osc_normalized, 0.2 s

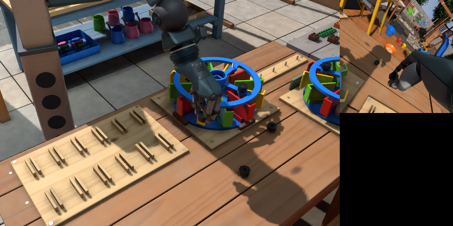R 238 -617 147, 0 -1 -100, 26 -97 1, 13, tips 15 26 124, 15 63 125, 7 45 63. Base. Camera -53 -1188 680, 26 72 -64, 94 -34 0

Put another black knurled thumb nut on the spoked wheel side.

[0.118, 0.243, 0.000, 0.007, -0.008, 0.070, 1.00, 0.000, 0.000, 0.000, 0.000, 0.000, 0.000, 0.000, 0.000, 0.000, 0.000, 0.000, 0.000]
